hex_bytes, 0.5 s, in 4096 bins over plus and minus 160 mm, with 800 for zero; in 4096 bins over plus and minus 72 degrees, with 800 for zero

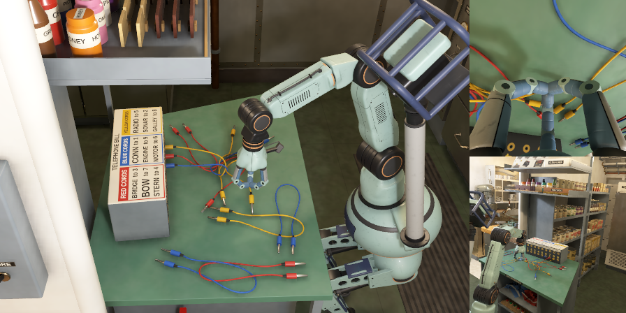R 62 1069 1113, -2 100 -3, -6 -3 -100, 0, tips 0 -6 134, 5 3 134, -8 5 134. Base. Camera 1112, 1 65 76, 100 -2 0

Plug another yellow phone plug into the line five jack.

7A075D952801804801ED7800800800800800800800800800800800800
